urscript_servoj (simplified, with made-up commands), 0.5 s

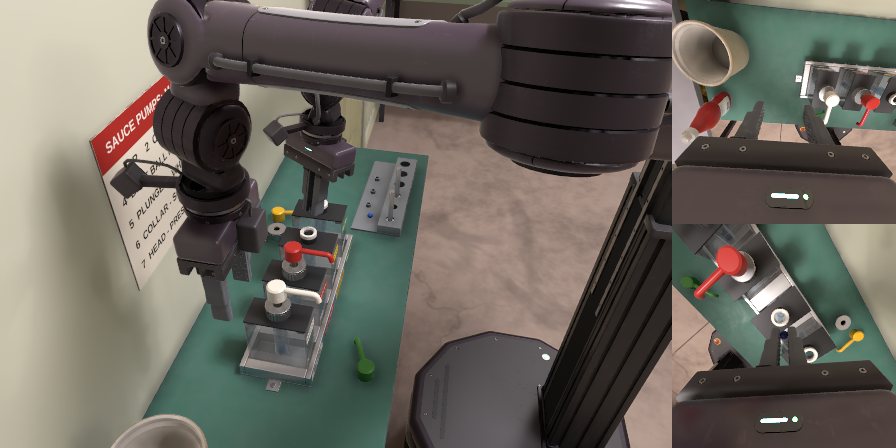R joints 97 -3 -107 80 -65 5 -63, 466 121 905, 9 14 -99, 85 -53 0, 10. L joints 125 62 -129 92 -82 15 -64, 484 407 993, 0 0 -100, 0 -100 0, 51. Torso joints 730. Base. Camera 277 792 1434, 17 -76 -63, -98 -22 0
right: servoj([1.6920, -0.0537, -1.8675, 1.4048, -1.1388, 0.0899, -1.1050])
right: rq_move(233)
left: servoj([2.1874, 1.0855, -2.2537, 1.6136, -1.4322, 0.2664, -1.1155])
left: rq_move(136)
set_torso([0.730])
set_base([0.000, 0.000, 0.0000])

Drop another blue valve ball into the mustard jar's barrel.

right: servoj([1.6588, -0.1150, -1.8979, 1.3203, -1.0977, 0.0941, -1.1699])
right: rq_move(237)
set_base([0.000, 0.000, -0.0005])
